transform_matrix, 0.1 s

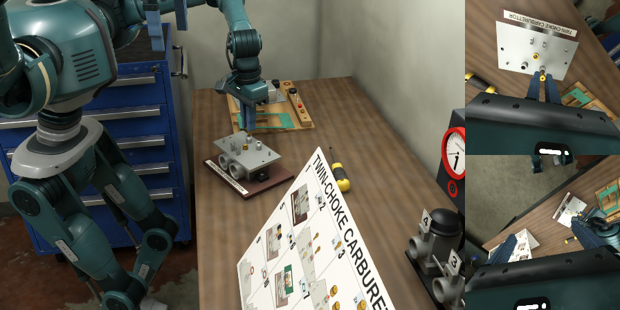R 389 -148 411, 0 0 -100, 0 100 0, 110. L 485 42 123, 0 2 -100, -75 66 1, 11. Base. Camera 738 -925 674, -25 80 -54, 96 26 -5
right matrix: -1.000 -0.001 0.000 0.389 -0.001 1.000 0.000 -0.148 0.000 0.000 -1.000 0.411; gripper: 0.110
left matrix: -0.659 -0.752 -0.001 0.485 -0.752 0.659 0.018 0.042 -0.013 0.012 -1.000 0.123; gripper: 0.011
base: 0.000 0.000 0.000

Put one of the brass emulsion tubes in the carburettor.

right matrix: -1.000 -0.001 0.000 0.390 -0.001 1.000 0.000 -0.148 0.000 0.000 -1.000 0.411
left matrix: -0.659 -0.752 0.000 0.484 -0.752 0.659 0.017 0.041 -0.013 0.011 -1.000 0.112; gripper: 0.009
